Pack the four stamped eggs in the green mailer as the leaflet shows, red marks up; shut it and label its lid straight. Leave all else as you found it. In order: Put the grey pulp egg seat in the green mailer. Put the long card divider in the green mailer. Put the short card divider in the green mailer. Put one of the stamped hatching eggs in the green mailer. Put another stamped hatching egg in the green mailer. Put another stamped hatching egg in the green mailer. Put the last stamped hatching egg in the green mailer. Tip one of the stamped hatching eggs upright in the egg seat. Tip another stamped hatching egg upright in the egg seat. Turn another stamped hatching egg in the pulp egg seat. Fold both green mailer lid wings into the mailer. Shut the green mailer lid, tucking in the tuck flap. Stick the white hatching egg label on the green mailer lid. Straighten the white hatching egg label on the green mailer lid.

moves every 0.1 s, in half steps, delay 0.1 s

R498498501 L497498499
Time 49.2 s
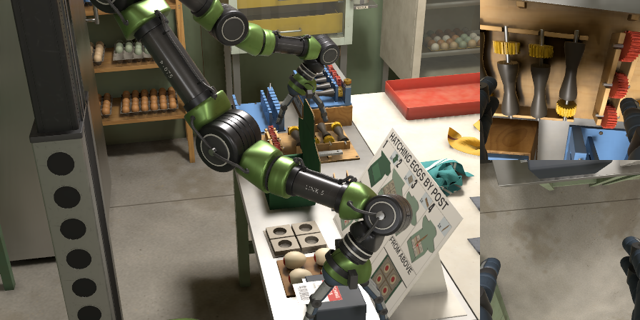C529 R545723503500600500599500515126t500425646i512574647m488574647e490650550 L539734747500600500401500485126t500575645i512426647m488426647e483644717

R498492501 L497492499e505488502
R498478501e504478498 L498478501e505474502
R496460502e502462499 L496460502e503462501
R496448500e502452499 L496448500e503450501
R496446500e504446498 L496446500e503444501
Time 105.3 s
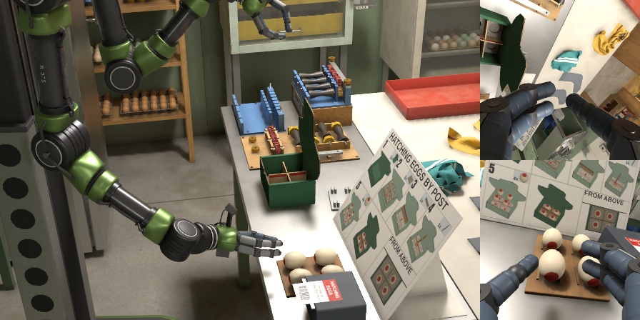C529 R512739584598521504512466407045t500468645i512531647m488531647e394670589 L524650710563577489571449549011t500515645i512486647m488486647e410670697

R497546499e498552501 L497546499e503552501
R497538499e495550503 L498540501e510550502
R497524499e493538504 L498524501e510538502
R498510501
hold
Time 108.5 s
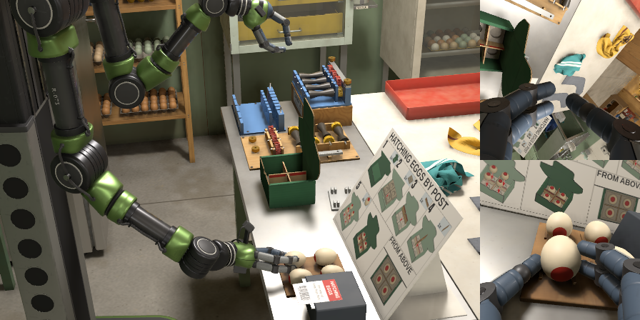C529 R522751585598521505512466407035t500474645i512526647m488525646e403682585 L524659710563577489571449549011t500515645i512486647m488486647e412681697

R499468503498498501500
R504456516492490497500
R508446534484480495500
R512442559471464492500t500507498i500493498m500495499
R513442579461452489500t500508498i500492498
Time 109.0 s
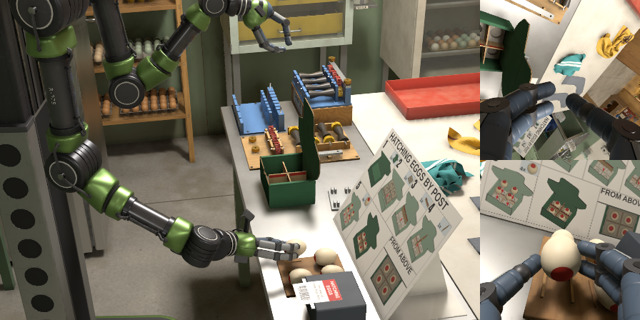C529 R523743589597520511519460410035t500474645i512526647m488525646e400682586 L524658710563577489571449548011t500515645i512486647m488486647e412681697

R512450590455446487500m500494499
R509458592452444484500
R505466589450442485500
R501472587450442485500i500492498
R498476584450442485500
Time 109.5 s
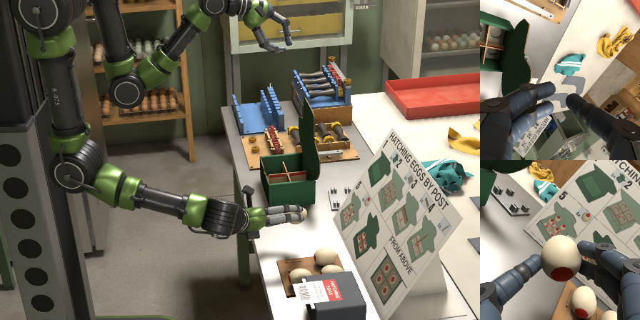C529 R525734609588521542544431443034t500474645i512526647m488525647e402682585 L524659710563577489571449549011t500515645i512486647m488486647e412681697

R497480582451444482500
R495482579451444482500
R495482579451444482500
R492482578451444482500
R492484578452442480500
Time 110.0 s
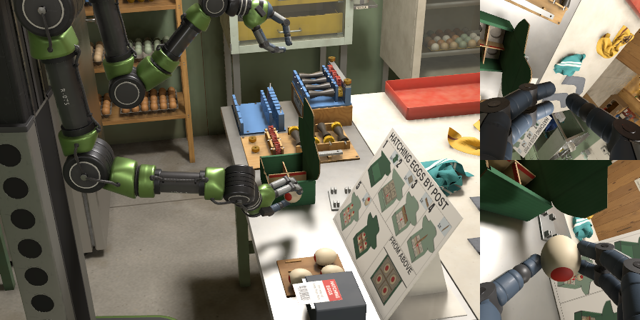C529 R524730627568532566548412493034t500474645i512526647m488525647e409681585 L524659710563577489571449549011t500515645i512486647m488486647e412681697

R492486578453442479500
R494486577453442479500
R494488577453442479500
R495490574453444479500
R496492572452444477500
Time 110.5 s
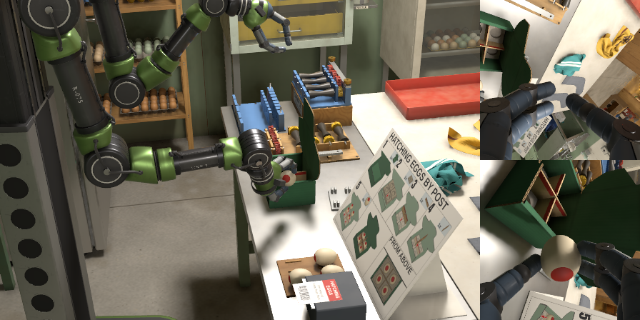C529 R523728644542549576526413542034t500474645i512526647m488525647e418680588 L524659710563577489571449549011t500515645i512486647m488486647e412681697

R499494568452444477500
R503498563452446477500
R508500556450448476500
R512502550447448475500
R518500545447450475500
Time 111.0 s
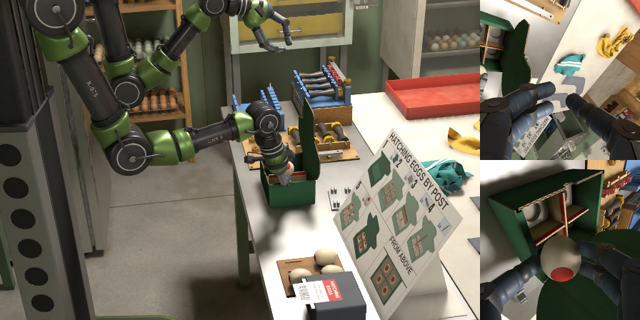C529 R523728658523571567488434574034t500474645i512526647m488525647e429678596 L524659710563577489571449549011t500515645i512486647m488486647e412681697

R522500538447452475500
R524498535444454474500
R527498531444454473500
R529498530444456474500
R526510525450462476500
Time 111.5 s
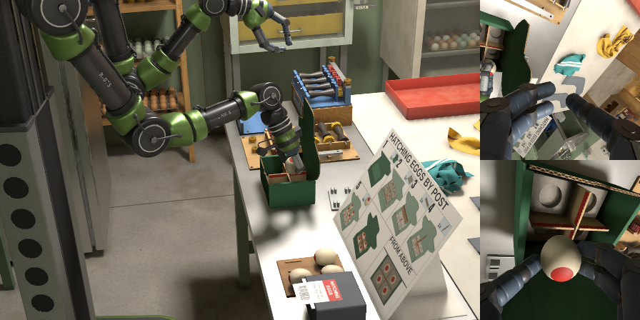C529 R528729666518590540450473582034t500474645i512526647m488525647e437672608 L524659710563577489571449549011t500515645i512486647m488486647e412681697

R522522520459468481500
R513522512476480488500
R504512504488490495500
hold
Rt500505499i500494499m500497499
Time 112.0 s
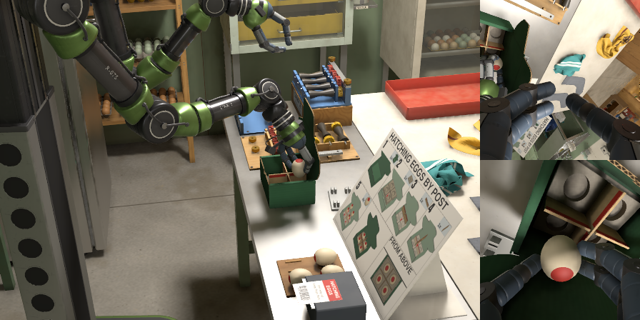C529 R532733669521595522434498575034t500474645i512526647m488525647e441668616 L524659710563577489571449549011t500515645i512486647m488486647e412681697

hold
hold
Rm500496499
R498498496
R497498495
hold
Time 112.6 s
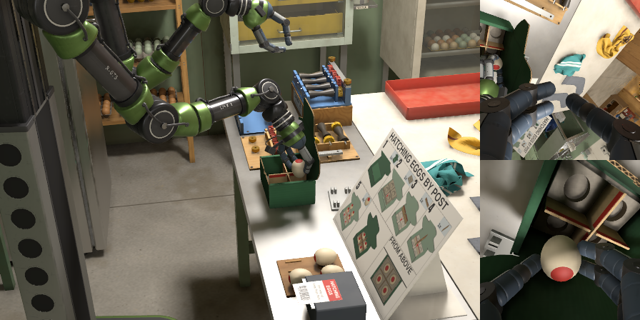C529 R532733669522595522434498575035t500473645i512526647m488525647e441668616 L524659710563577489571449549011t500515645i512486647m488486647e412681697

hold
hold
R501508493500502500500
R503516487498504501500
R503518487
R501512493
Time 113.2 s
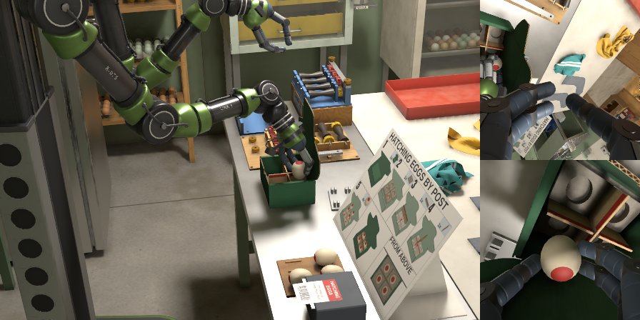C529 R533734668521595522434498576035t500473645i512526647m488525647e442668616 L524659710563577489571449549011t500515645i512486647m488486647e412681697

R498506496500502500500
Rt500504499i500495499m500497499
Rt500501500i500498500m500499500 L496498497
Rt500499500i500501500m500501500
Rt500498500i500502500m500502500
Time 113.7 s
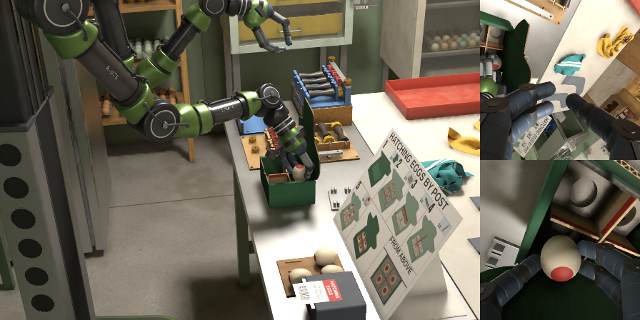C529 R533736667521595521436498576035t500473645i512526647m488525646e442668616 L524659710563577489571449549011t500515645i512486647m488486647e412681697

R499498498t500497500i500503500m500503500
Rm500503500
hold
hold
Ri500500499
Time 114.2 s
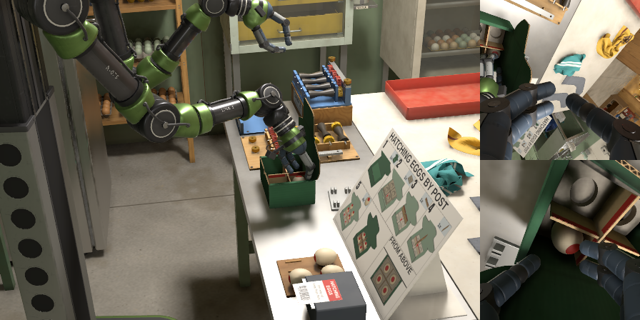C529 R533736667521595521436498576042t500470645i512529647m488529647e442668616 L524659710563577489571449549011t500515645i512486647m488486647e412681697

hold
hold
R497490499t500498500i500502500m500502500
R497480499500498500500
R497464499
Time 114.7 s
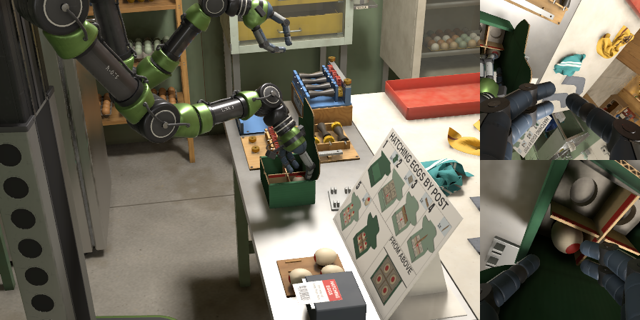C529 R533735667521595521436498576044t500469645i512530646m488530647e442668616 L524659710563577489571449549011t500515645i512486647m488486647e412681697

R497454495503502501500
R493464472517516507500
R488486445532532515500
R484512423546546519500
R483526417548552520500
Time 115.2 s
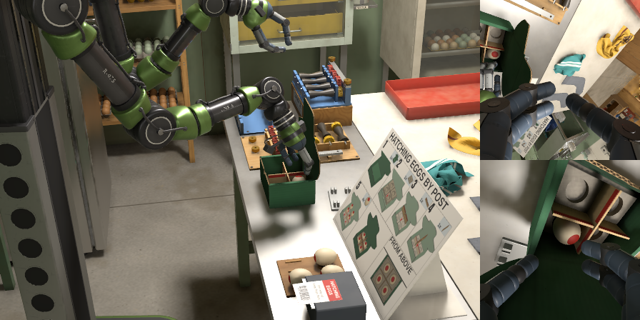C529 R532729662520593530445486582045t500468645i512531647m488531647e440670612 L524659710563577489571449549011t500515645i512486647m488486647e412681697

R480532416551554521500
R479532419549554522500
R477528420548554520500
R475524421548554520500
R473520420548554520500
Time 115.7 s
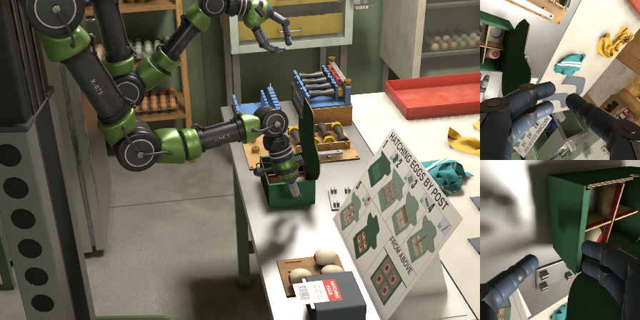C529 R528736645523581554485448584046t500468645i512531647m488531647e433676598 L524659710563577489571449549011t500515645i512486647m488486647e412681697

R473518420548556520500
R474514417547556521500
R472512413547554521500
R473508411547554519500
R470506410547554519500
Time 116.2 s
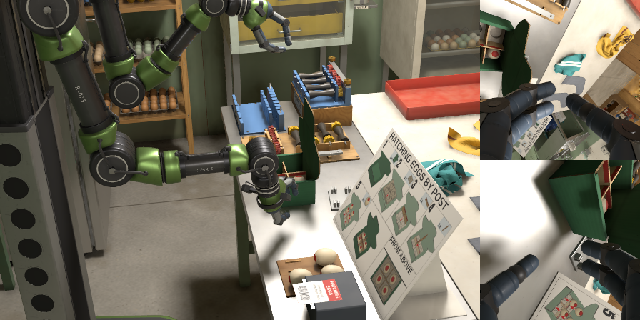C529 R522739627538563568525422558046t500468645i512531647m488531647e422680588 L524659710563577489571449549011t500515645i512486647m488486647e412681697

R473506411549554518500
R474506412549554518500
R475506416551554517500
R477506420551554517500
R482506424551554517500
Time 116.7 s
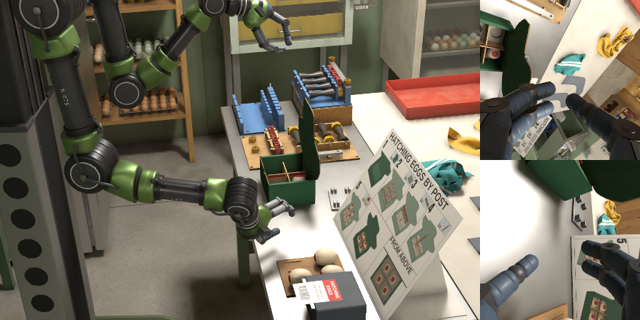C529 R517740608559543568551415510046t500468645i512531647m488531647e411681584 L524659710563577489571449548011t500515645i512486647m488486647e412681697

R484508428550554515500
R486506429550554515500
R485508431550554515500
R485508431550554515500
R486508433552554514500
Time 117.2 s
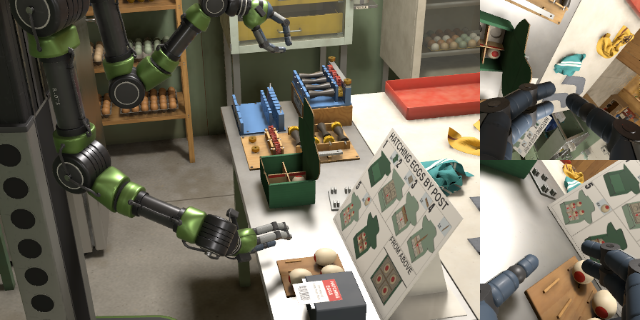C529 R515741592580528553554427457046t500468645i512531647m488531647e405682585 L524659710563577489571449548011t500515645i512486647m488486647e412681697

R485510431552554514500
R485510431552552514500
R487512430554552513500
R490516431553552511500
R498520434550550510500
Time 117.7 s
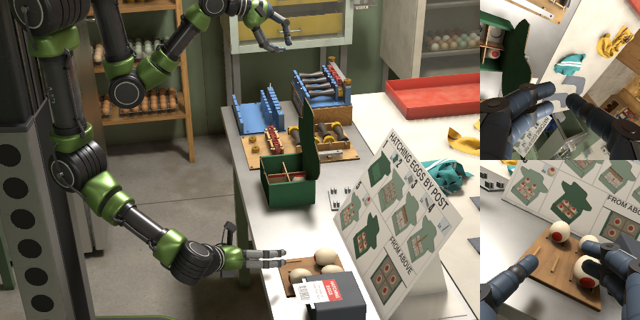C529 R512744577594521527534458416046t500468645i512531647m488531647e402682586 L524659710563577489571449548011t500515645i512486647m488486647e412681697

R509522442545544509500
R510516461530530507500
R506508481
hold
hold
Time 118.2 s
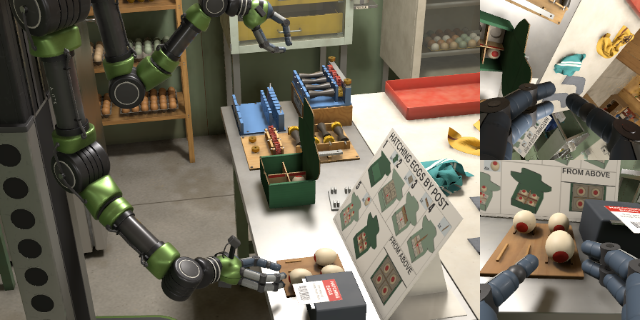C529 R514747567597522509513483402046t500468645i512531647m488531647e404682585 L524659710563577489571449548011t500515645i512486647m488486647e412681697

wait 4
R499498503
hold
hold
hold
R521510505
R542520508
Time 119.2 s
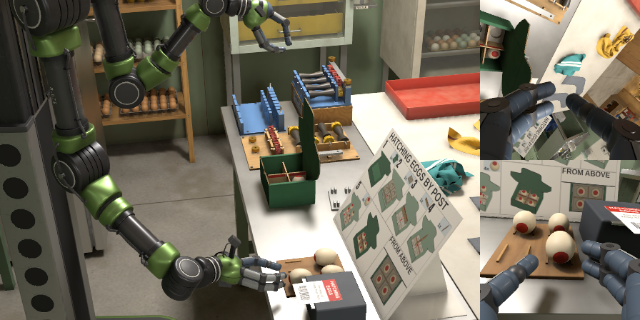C529 R514747567597522509513483402046t500468645i512531647m488531647e404682585 L524659710563577489571449548011t500515645i512486647m488486647e412681697

R553522507
R547516505
R533510503
R520504503
hold
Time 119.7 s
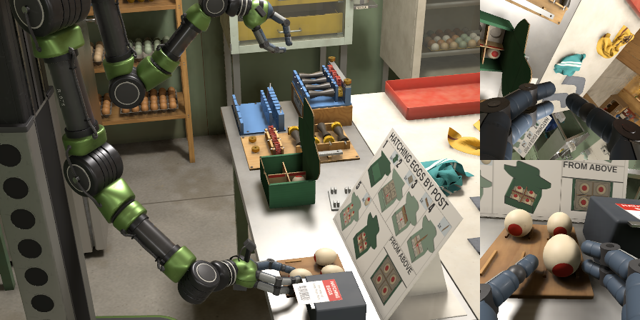C529 R523751568597522509513483402046t500468645i512531647m488531647e413681579 L524659710563577489571449548011t500515645i512486647m488486647e412681697

hold
hold
Rt500504500i500496500m500496500
Rt500505500i500495500m500495500
Rt500505500i500495500m500495500
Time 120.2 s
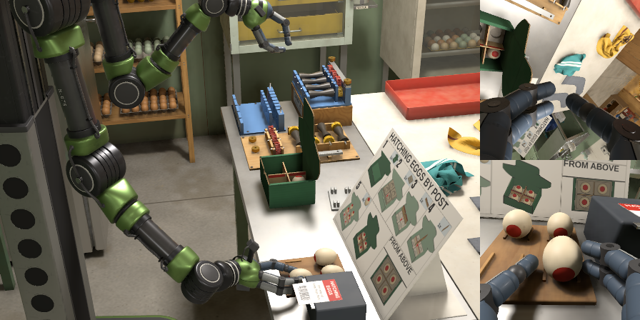C529 R524751569597522509513483402044t500469645i512530647m488530647e414681579 L524659710563577489571449548011t500515645i512486647m488486647e412681697

Rt500505500i500495500m500495500
Rt500500501i500495500m500495500
Rt500503499i500498499m500498499
Rt500507498i500497499m500496499
Rt500510496i500495498m500495498
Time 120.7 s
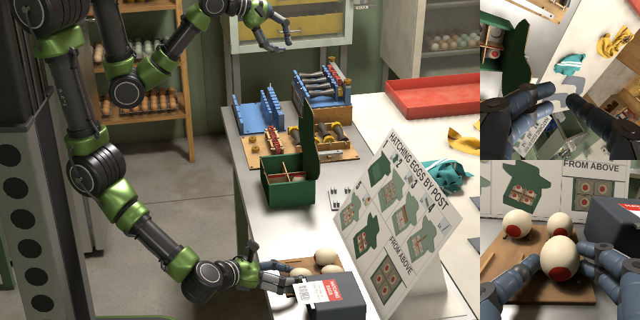C529 R524751568597522509513483402036t500472646i512525647m488525647e414681579 L524658710563577489571449548011t500515645i512486647m488486647e412681697

Rt500509497m500494498
Ri500493498m500492498
hold
hold
R500494500
R500488500
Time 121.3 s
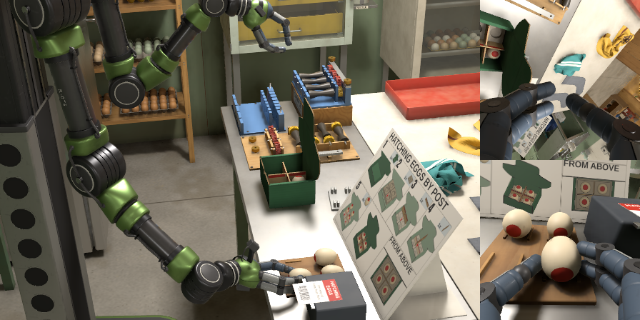C529 R524751569597522509513483402034t500474645i512526646m488526646e414681579 L524659710563577489571449548011t500515645i512486647m488486647e412681697

R498478501
R497470504498498501500
R501460520491490500500
R506452539479478499500
R510454564466466499500
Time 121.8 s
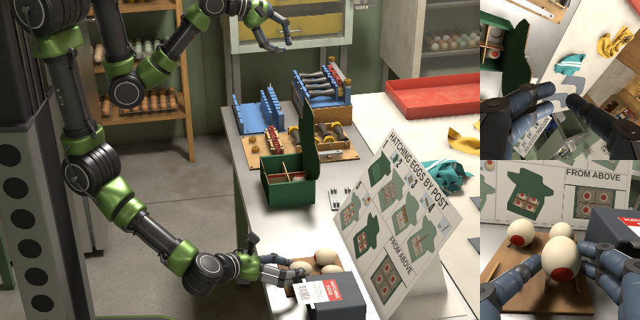C529 R525746570597523512516480403034t500474645i512526646m488526646e411681581 L524658710563577489571449548011t500515645i512486647m488486647e412681697

R512458581453456499500
R509466589445452498500
R507470589442450496500
R505474585441450494500
R505476580441450494500
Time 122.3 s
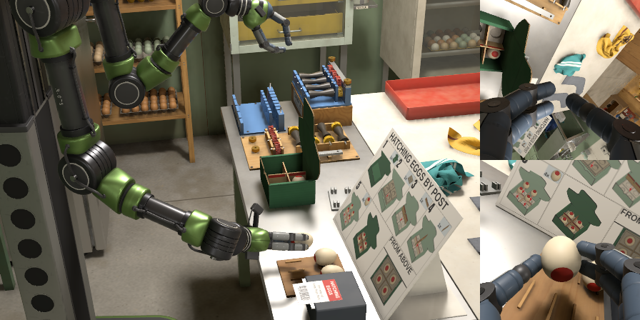C529 R527738588589530533544448427034t500474645i512526646m488526646e408681583 L524659710563577489571449549011t500515645i512486647m488486647e412681697

R506476578442452491500
R507476575442452491500
R506474573441450490500
R506474573443450489500
R507472575444450490500
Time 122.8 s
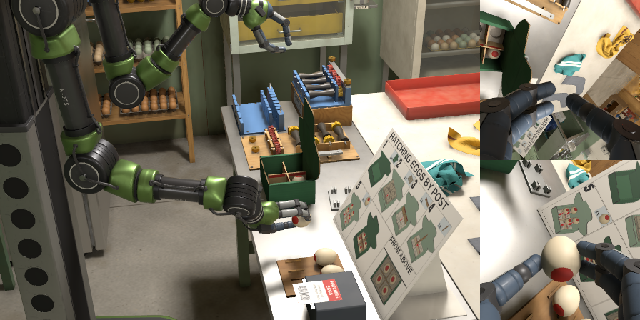C529 R528734605577544547559422477034t500474645i512525646m488526646e411681584 L524659710563577489571449549011t500515645i512486647m488486647e412681697

R507472580445448490500
R504472583446446491500
R500474585448444490500
R497478587449444492500
R495480588449444492500
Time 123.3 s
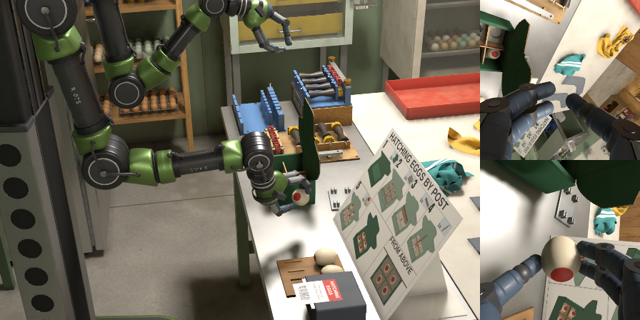C529 R529729623560560554551420532034t500474645i512525646m488526646e418680587 L524659710563577489571449549011t500515645i512486647m488486647e412681697

R492482589451444491500
R488486587452442493500
R484490584452442493500
R483492581452442493500
R478494576451442491500
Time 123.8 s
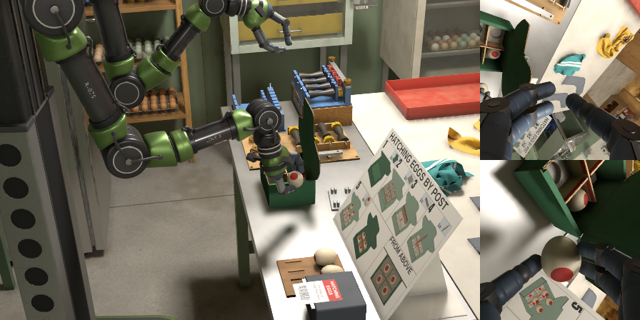C529 R527726642541577550523439576034t500474645i512525646m488526646e427678594 L524659710563577489571449549011t500515645i512486647m488486647e412681697

R475496571451442491500
R475498566450442490500
R476498564450442490500
R474502560450444490500
R476506555452446489500
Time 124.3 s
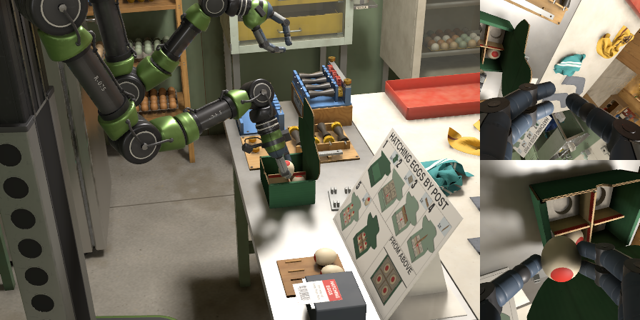C529 R522727657528590532481472594034t500474645i512525646m488526646e432675605 L524659710563577489571449549011t500515645i512486647m488486647e412681697

R476520546457452490500
R481532534467462492500
R488528520479476495500
R493514508
hold
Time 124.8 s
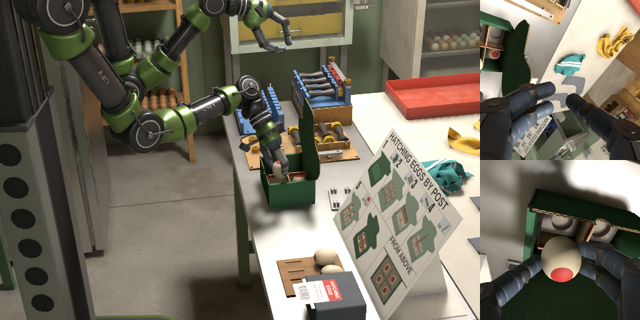C529 R518732665526595515453499588034t500474645i512525646m488526646e433673613 L524659710563577489571449549011t500515645i512486647m488486647e412681697

hold
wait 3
R498498496
hold
hold
R498498496
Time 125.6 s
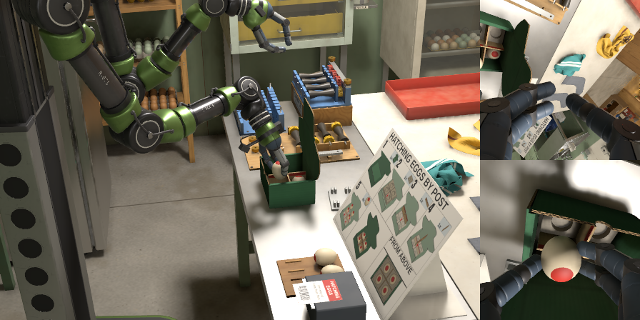C529 R518732665526595515452499588034t500474645i512525646m488526646e432673613 L524659710563577489571449549011t500515645i512486647m488486647e412681697

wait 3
R497516504498498501500
R496530511498494501500
R496532511
R497522504
hold
